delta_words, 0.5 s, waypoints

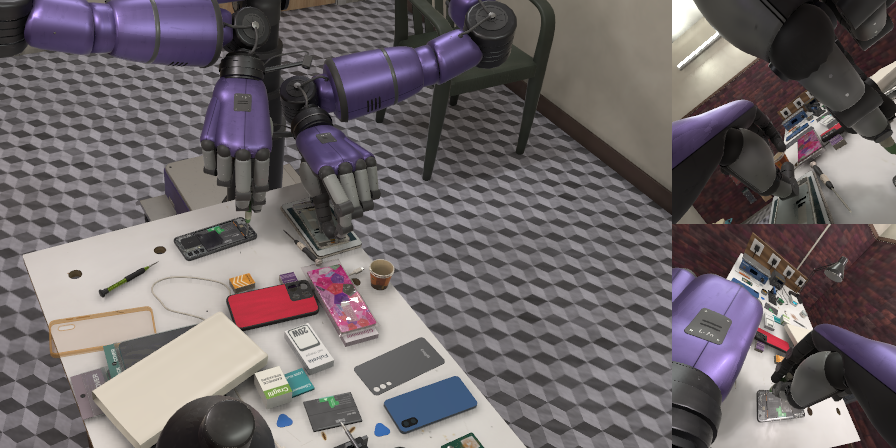R -93 1025 1302, -2 99 -11, 7 -11 -99, 0, tips 28 70 217, 42 91 219, 11 91 219, -18 75 98, -39 73 89. L 94 1067 1246, 25 78 -57, -31 62 72, 12, tips 29 -54 196, 30 -110 198, 11 -76 130, -17 -70 116, -37 -69 104. Camera 1126, 5 64 77, 100 -8 0

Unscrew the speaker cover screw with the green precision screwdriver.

R left 1 up 3 tipaway 0t499507498i499496499m500497499r499500500l501500500 L right 0 close 1t500500500i500500500m500500500r500500500l500500499
